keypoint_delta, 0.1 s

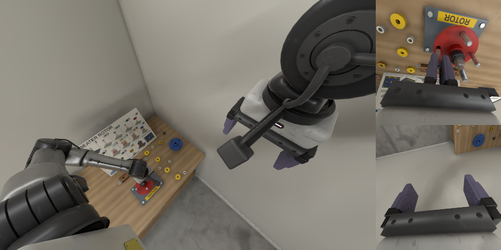R 126 218 110, 0 100 0, -74 0 67, 94. L -243 813 169, 0 100 0, -67 0 -74, 9. Base. Camera 960, 0 83 55, 100 0 0

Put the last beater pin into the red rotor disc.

R500500500 L499509501505501501499501495 B500500500
